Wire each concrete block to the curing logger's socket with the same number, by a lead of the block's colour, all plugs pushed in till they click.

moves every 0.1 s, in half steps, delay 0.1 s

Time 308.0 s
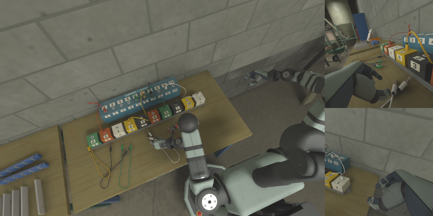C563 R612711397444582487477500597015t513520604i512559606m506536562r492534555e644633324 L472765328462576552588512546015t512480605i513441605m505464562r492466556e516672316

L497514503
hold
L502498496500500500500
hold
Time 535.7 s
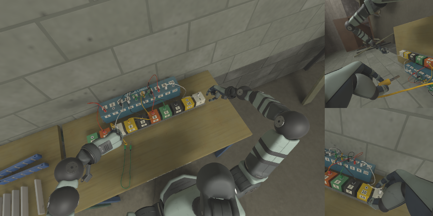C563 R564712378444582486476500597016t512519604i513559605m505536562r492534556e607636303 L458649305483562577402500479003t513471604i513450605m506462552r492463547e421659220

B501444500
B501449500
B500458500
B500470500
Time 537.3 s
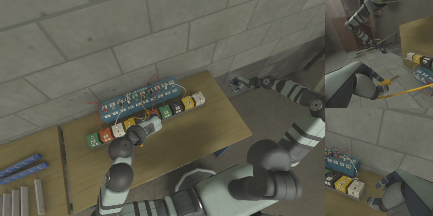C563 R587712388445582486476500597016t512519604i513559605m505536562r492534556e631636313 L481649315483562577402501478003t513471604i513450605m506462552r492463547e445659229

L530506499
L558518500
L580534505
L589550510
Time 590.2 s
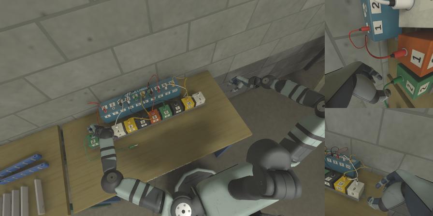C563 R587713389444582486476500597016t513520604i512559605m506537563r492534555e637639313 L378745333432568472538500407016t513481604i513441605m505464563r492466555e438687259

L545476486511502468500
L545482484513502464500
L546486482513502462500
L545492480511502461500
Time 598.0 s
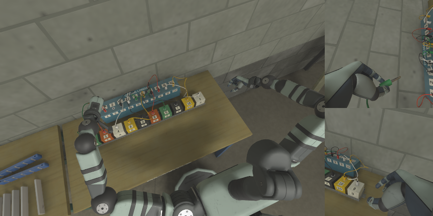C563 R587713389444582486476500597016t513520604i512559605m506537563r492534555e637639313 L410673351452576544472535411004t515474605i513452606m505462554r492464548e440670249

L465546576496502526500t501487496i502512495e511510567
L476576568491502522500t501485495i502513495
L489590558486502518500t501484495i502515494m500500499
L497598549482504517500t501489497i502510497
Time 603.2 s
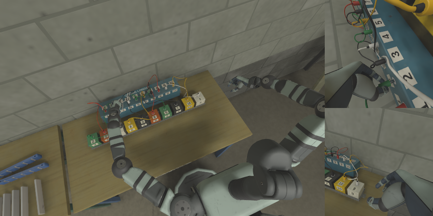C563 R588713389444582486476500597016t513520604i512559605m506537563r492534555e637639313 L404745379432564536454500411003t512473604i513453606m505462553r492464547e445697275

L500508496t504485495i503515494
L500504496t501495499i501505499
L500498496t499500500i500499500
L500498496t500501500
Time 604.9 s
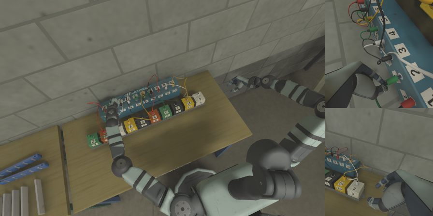C563 R587713389444582486476500597016t513520604i512559605m506537563r492534555e637639312 L403740380432564536454500411000t512470604i514456605m505463554r492466548e445694276

L500534494t502490497i502510496m500499499r500499499
L499542493t503488496i502512495m500499499
L497552490t504486495i503514494
L496562490t505484494i503516493r500499499
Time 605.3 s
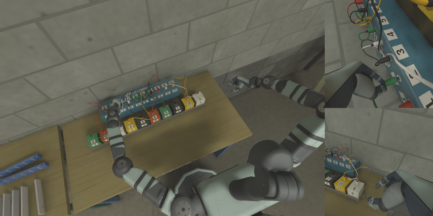C563 R588713389444582486476500597016t513520604i512559605m506537563r492534555e637639313 L403744379431563536454501411000t509469603i514456605m505462553r492465548e445696276

L497554492t505483493i504519491
L498556488t506481493i504519491
L498558488
L497556490i504520490
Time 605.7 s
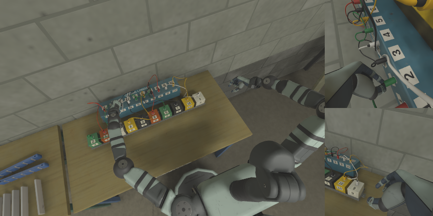C563 R588713388444582486476500597016t513520604i512559605m506537563r492534555e637639313 L403745380431561538454503411000t508469603i514455605m505462553r492464547e445698276

L497542492
L498524495
Re501498498 L497508497e503498503
L500494496
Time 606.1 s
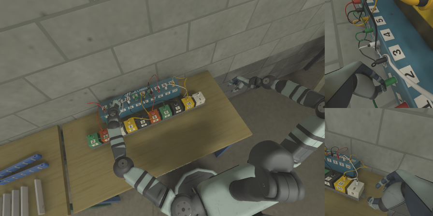C563 R587713389444582486476500597016t513520604i512559605m506537563r492534555e637639313 L403744380432564536454501411000t510468604i514457605m505462553r492464547e445697277

L500494496
L502494494
L502494494500500500500
Lt504484493i503517492
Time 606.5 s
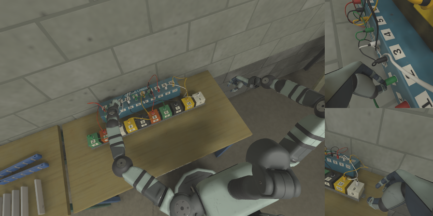C563 R587713389444582486476500597016t513520604i512559605m506537563r492534555e637639312 L403744380432564535454500411000t511468604i514457605m505462553r492464547e445696276

Lt504482492i504519491
hold
Lt503490496i502511495m500501502r500500502
L506494496t502503500i500496500m500501506r500501504
Lt501512501i499485500m500500507r500501506
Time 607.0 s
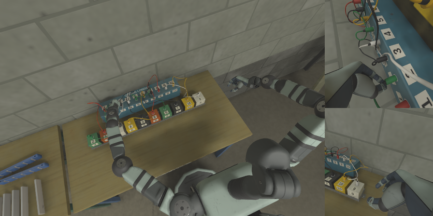C563 R587713389444582486476500597016t513520604i512559605m506537563r492534555e637639312 L402744380432564535454500411000t512468603i515456605m505463555r492465548e445696276

L505498498t501514501i498484500m500500505r500500506
Lt500513501i498485500m500500502r500501505
L501496498t500506500i499494500m500500502
L503486497t500501500
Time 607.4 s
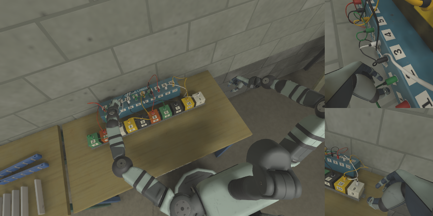C563 R587713389444582486476500597016t513520604i512559605m506537563r492534555e637639312 L403743380432564535454500411016t513481604i513441605m505463560r492466554e445695276

L507472494
L510458491m500500501
L512450487
L513448488
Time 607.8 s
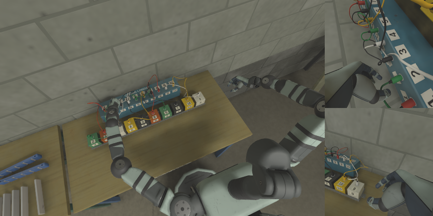C563 R587713389444582486476500597016t513520604i512559605m506537563r492534555e637639312 L405736379432564535454500411016t513480604i513440605m505463562r492466555e444691274

L514448486m500501501
L515450485
L518452483501500498500e495484487
L519452480500496489500
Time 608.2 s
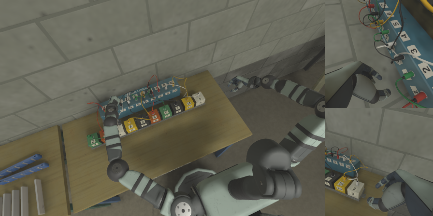C563 R587713389444582486476500597016t513520604i512559605m506537563r492534555e637639312 L407727377432564535454500411016t513480604i513440605m505464562r492466555e443686270

L519452480500490478500
L522452479501486472500
L522452477500482468500
L521456474499482465500
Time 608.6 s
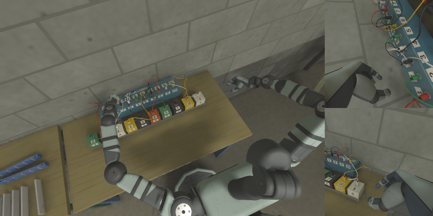C563 R587713389444582486476500597016t513520604i512559605m506537563r492534555e637639312 L411717372440574531461507408016t513480604i513441605m505464562r492466555e442681268

L522458472499482465500
L524462469501484466500
L526464468501482466500
L527468466501482466500
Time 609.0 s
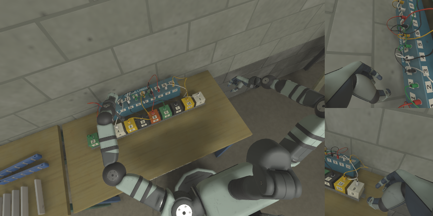C563 R587713389444582486476500597016t513520604i512559605m506537563r492534555e637639313 L417708366459588523479516404016t513480604i513441605m505464562r492466555e442677265

L527470466501484466500
L528474464500484468500e496498488
L529476462498482467500e496500488
L529482460499482465500
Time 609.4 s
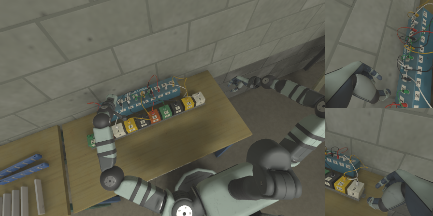C563 R587713389444582486476500597016t513520604i512559605m506537563r492534555e637639312 L423704359476595520494519402016t513480604i513441605m505464562r492466555e441676262

L529484460501484466500
L528488458501484466500
L531490456501482466500
L530494458500482468500e490502466
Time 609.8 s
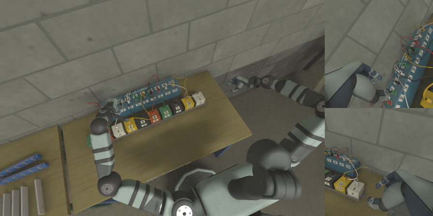C563 R587713389444582486476500597016t513520604i512559605m506537563r492534555e637639312 L430701351498598519511519403016t513480604i513441605m505464562r492466555e439677255

L531500456498484467500e492500462
L531504456499484465500e491506458
L531508456501482466500
L530510458501482466500
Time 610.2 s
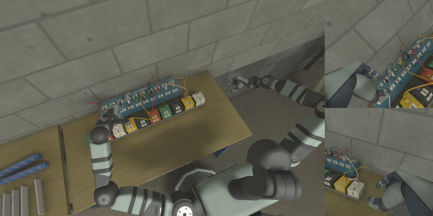C563 R587713389444582486476500597016t513520604i512559605m506537563r492534555e637639312 L437701342522595521530514406016t513480604i513441605m505464562r492466555e437679246

L528516458501484466500
L527522461501484466500
L526528463499484465500
L520530472499486470500
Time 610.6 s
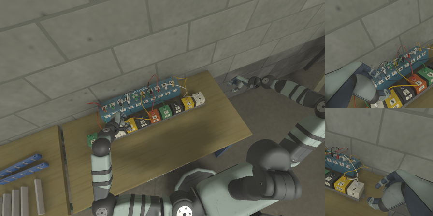C563 R587713389444582486476500597016t513520604i512559605m506537563r492534555e637639313 L443705335539588525543507410016t513480604i513441605m505464562r492466555e435684236

L514532476501488477500
L510526487501492487500
L505520493
L503510497
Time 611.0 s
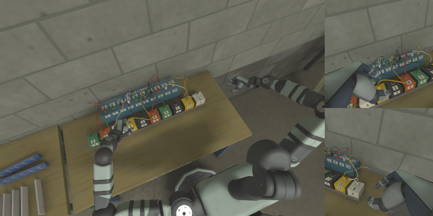C563 R587713389444582486476500597016t513520604i512559605m506537563r492534555e637639313 L446711331549582529550500414016t513480604i513441605m505464562r492466555e435688230

hold
hold
hold
hold
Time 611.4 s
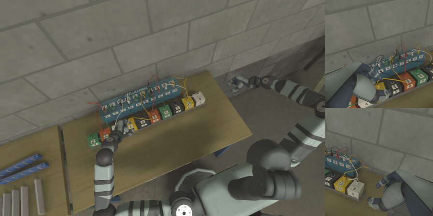C563 R587713389444582486476500597016t513520604i512559605m506537563r492534555e637639313 L446712331549582529550500413016t513480604i513441605m505464562r492466555e435688230

hold
hold
hold
hold
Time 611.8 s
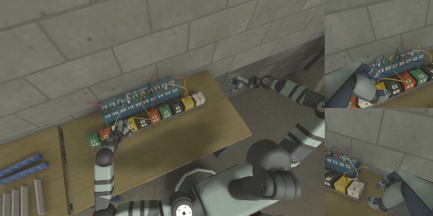C563 R587713389444582486476500597016t513520604i512559605m506537563r492534555e637639313 L446712331549582529550500413016t513480604i513441605m505464562r492466555e435688230

hold
hold
hold
hold
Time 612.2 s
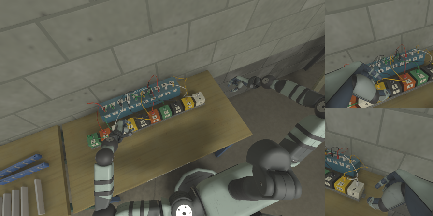C563 R587713389444582486476500597016t513520604i512559605m506537563r492534555e637639313 L446712331549582529550500413016t513480604i513441605m505464562r492466555e435688230

done
